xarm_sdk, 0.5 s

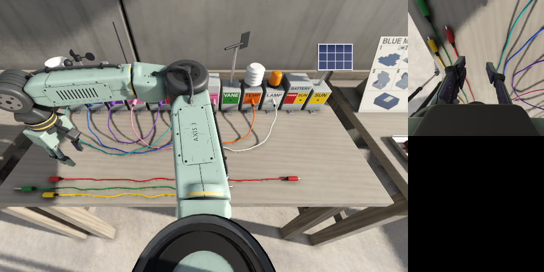R 559 419 83, 3 9 -100, 97 -26 0, 44. Base. Head 0 50. Camera 233 0 564, 64 0 -77, 0 -100 0
arm.set_servo_cartesian([558.7, 418.7, 82.6, 179.8, -5.2, 75.2])
arm.set_gripper_position(309)
base.move(0.0, 0.0, 0.0)
head.move(-0.1, 50.4)

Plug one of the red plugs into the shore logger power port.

arm.set_servo_cartesian([510.9, 485.7, 59.2, 179.8, -5.4, 89.7])
base.move(0.2, 0.0, 0.0)
